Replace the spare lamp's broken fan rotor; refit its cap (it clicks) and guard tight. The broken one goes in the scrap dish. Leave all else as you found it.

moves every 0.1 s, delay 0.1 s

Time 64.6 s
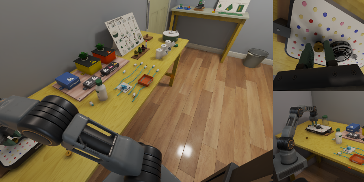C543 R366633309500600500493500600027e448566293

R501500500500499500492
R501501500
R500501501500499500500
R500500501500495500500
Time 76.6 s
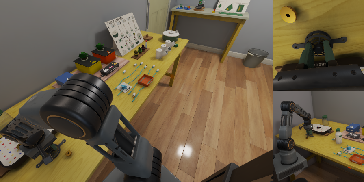C543 R405642302500600500449500414026e474546287

R498482502
R494472505
R485470510
R471481519
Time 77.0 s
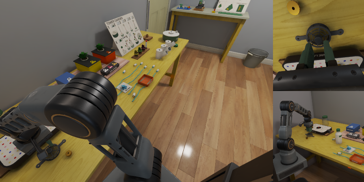C543 R403633303500600500449500414026e477544287

R461494526
R457500529
R458501528500500500500
R461503527
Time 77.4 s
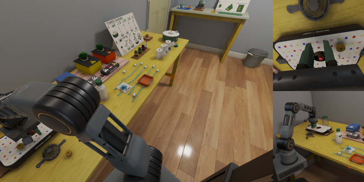C543 R386630314500600500449500414026e465551292

R467506522
R479512514
R490515506
R496513502
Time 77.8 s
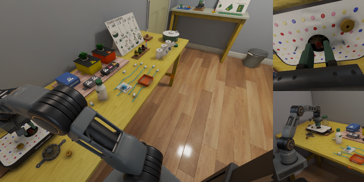C543 R374633321500600500450500414026e453562297

R499509501
hold
hold
R500500500
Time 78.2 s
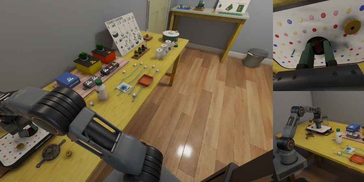C543 R374636322500600500449500414026e452563298

hold
R500500500500500500480
hold
hold
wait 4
